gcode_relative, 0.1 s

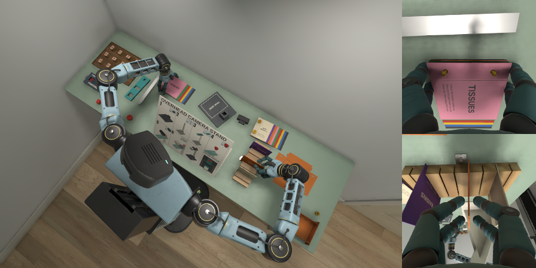R 414 -310 874, -10 57 -82, -99 -12 4, 12, tips 19 -14 131, 19 14 131, -19 14 131, -19 -15 131. L 503 408 774, 0 2 -100, 99 11 0, 112, tips 19 69 130, 19 -68 129, -19 -68 129, -19 69 129. Base. Camera 96 -219 2009, 22 20 -95, 64 -77 -2

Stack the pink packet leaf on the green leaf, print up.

T1 G91 G1 X0.0 Y0.0 Z0.0 A0.0 B0.0 C0.0 S12.2
T2 G91 G1 X0.5 Y0.2 Z0.4 A0.0 B0.0 C0.0 S105.4
